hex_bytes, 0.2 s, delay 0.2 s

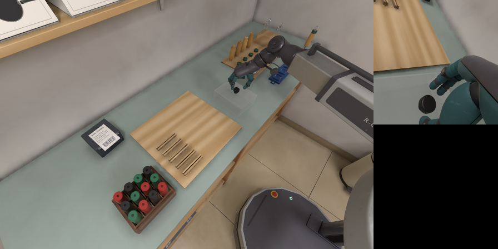R 252 576 644, 0 100 1, -100 0 8, 44, tips 15 17 122, 24 77 123, 6 76 123, -8 31 79, -18 32 70. Base. Camera 1538, 0 81 59, 100 0 0

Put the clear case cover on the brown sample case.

8057FF816800800800C828008368018007F18008008197FC800800800800800800800800800
